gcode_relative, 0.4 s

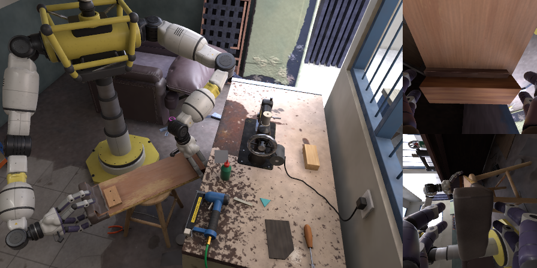R 694 -281 497, -19 97 -14, 2 -14 -99, 135, tips 29 -80 235, 29 81 234, -29 80 234, -29 -81 235. L 624 372 491, -2 34 -94, -100 -7 0, 202, tips 30 147 211, 29 -148 215, -29 -148 215, -29 148 215. Camera 1637 -139 1797, -64 34 -69, 44 90 3

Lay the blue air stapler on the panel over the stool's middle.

T1 G91 G1 X-2.6 Y-14.7 Z-0.1 A0.0 B0.0 C0.0 S135.5
T2 G91 G1 X-1.3 Y-4.5 Z15.8
T2 M100 (thumb) 0.0 -8.4 8.8
T2 M100 (index) 0.0 9.4 4.3
T2 M100 (middle) 0.0 10.7 5.6
T2 M100 (ring) 0.0 -9.9 4.9
